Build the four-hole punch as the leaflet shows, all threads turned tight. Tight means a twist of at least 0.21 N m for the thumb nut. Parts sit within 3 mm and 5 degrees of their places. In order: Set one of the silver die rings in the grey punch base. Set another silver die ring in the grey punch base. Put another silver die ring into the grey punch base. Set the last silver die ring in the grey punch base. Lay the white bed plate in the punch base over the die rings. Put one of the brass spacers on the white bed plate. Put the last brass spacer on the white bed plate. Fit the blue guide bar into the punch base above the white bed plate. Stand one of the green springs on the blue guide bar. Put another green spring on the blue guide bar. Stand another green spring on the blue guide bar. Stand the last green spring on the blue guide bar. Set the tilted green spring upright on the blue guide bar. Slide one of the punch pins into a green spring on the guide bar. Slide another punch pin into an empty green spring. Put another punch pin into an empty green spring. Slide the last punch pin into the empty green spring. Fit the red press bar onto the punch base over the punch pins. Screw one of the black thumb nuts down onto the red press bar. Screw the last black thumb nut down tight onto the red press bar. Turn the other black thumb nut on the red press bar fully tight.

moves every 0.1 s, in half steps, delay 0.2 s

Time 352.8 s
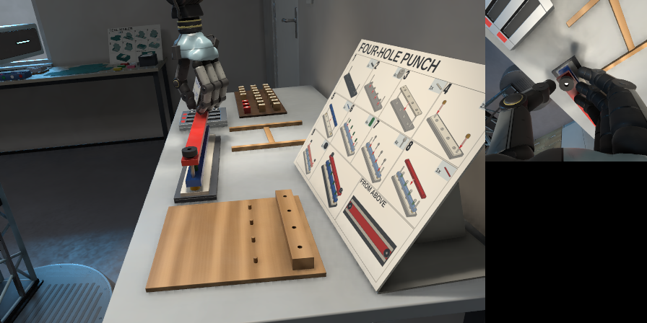C523 R466561486500600500591500459037t500469676i530529678m500529678r470528678e406395507

R500498500500398500500e513484451
R500498500500400500500
R500500500500400500500
R499500498500398500500
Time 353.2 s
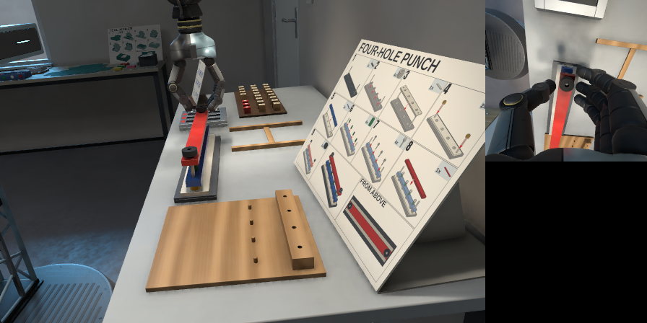C523 R466561486500600500597500525037t500469676i530529678m500529678r470528678e408392499

R499500498500398500500
R500500500500398500500e512494456
R500500500500398500500
R500498500500398500500
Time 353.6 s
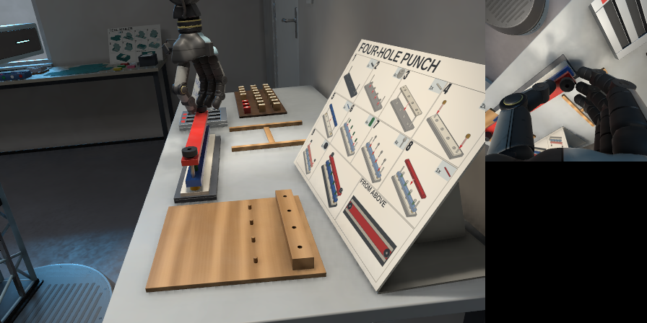C523 R466561486500600500544500590037t500469676i530529678m500529678r470528678e412389485

R500498500500400500500
R500500500500400500500
R500500500500398500500
R500500500500404500500e509502459
